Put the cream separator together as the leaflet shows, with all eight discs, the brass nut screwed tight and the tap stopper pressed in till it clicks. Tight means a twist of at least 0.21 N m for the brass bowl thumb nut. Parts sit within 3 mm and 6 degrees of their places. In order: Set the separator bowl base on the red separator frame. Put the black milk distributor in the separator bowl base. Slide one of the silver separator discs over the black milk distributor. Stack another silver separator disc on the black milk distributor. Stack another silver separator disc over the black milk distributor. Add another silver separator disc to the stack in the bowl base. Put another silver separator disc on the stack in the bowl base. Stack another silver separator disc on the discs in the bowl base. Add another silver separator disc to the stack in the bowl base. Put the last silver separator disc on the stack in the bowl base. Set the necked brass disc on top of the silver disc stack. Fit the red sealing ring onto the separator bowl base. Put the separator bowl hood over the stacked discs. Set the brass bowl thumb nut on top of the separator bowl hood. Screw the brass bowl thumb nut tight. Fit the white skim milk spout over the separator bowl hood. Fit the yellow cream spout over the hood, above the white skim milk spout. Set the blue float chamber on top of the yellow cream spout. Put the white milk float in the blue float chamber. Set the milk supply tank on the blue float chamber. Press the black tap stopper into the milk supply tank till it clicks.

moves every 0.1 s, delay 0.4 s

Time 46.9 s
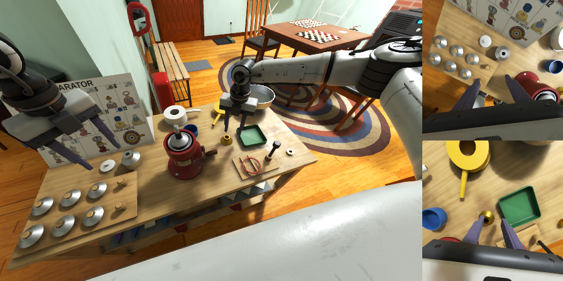C552 R525620356500600500595500468050e585532315 L422590303501600500556499583073e377515244 E485552

L473543489
L478544492
L486539495
L494530497e501505504
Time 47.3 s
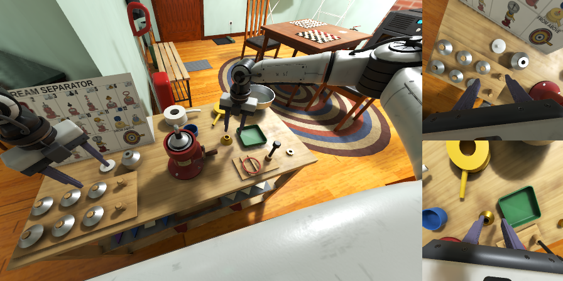C552 R525620356500600500595500468050e585532315 L407607297501600500556500583073e370524234 E485552

L499518500e502502507
L500507501
hold
hold
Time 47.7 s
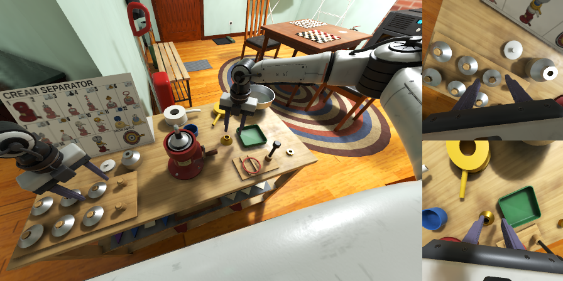C552 R525620356500600500595500468050e585532315 L399627293501600500556500583073e369531230 E485552

hold
L500500500500500500481
hold
hold
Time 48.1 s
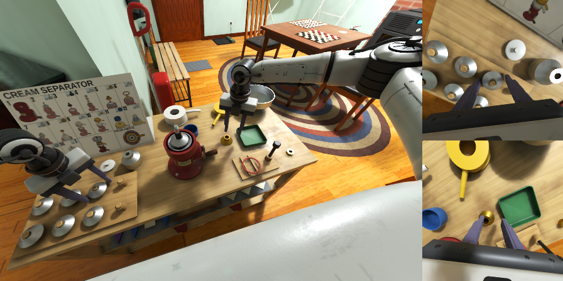C552 R525620356500600500595500468050e585532315 L398629294500600500556500583073e369532231 E485552

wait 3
L500493500
L500481500500500500496
L505469502
L513459505
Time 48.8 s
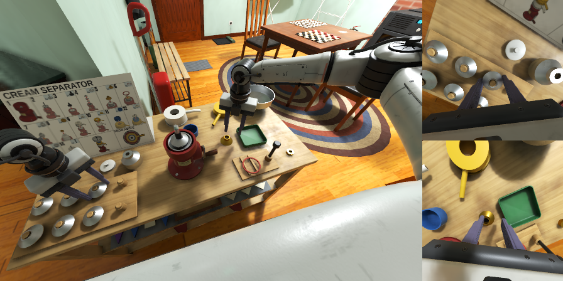C552 R525620356500600500595500468050e585532315 L398629294500600500556500583057e369532231 E485552

L521456509
L530458512
L535461514e512478525
L538464515
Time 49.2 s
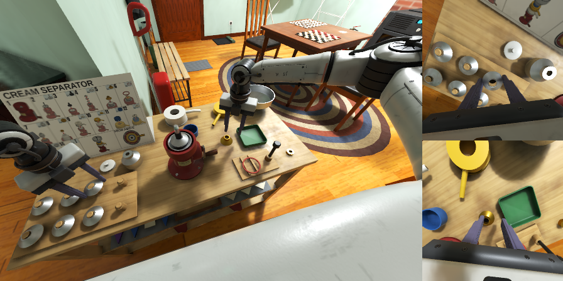C552 R525620356500600500595500468050e585532315 L400619294500600501556499583057e369528229 E485552

L540467515
L541469516
L542471517
L543472518500500500500
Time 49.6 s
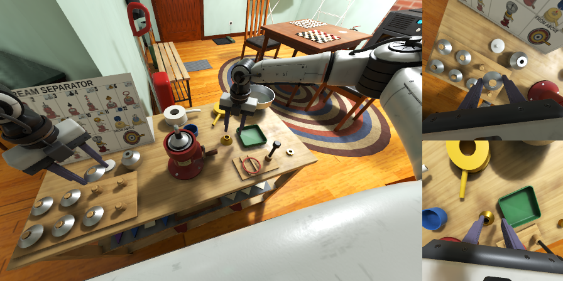C552 R525620356500600500595500468050e585532315 L414600300500600500556500583057e373519239 E485552

L544474518e530481530
L545475518e532482528
L546477519e534485527
L546480519
